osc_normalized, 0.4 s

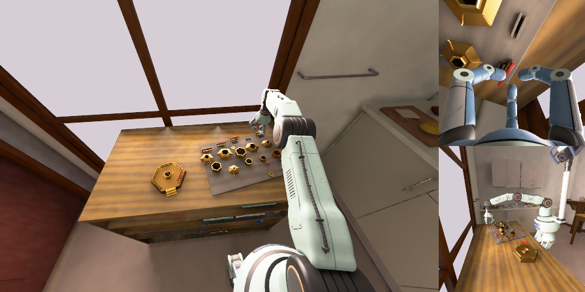R 703 -122 57, 8 2 -100, 99 11 8, 24, tips 0 -20 132, 17 10 133, -17 10 133. Base. Head -6 50. Camera 47 202 715, 64 -7 -77, -11 -99 0

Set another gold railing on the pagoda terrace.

[0.030, -0.052, -0.022, -0.007, -0.006, -0.005, 0.66, 0.000, 0.000, 0.000, 0.000, 0.000, 0.000, 0.000, 0.000, 0.000, 0.000, 0.000, 0.000, 0.000, 0.000]
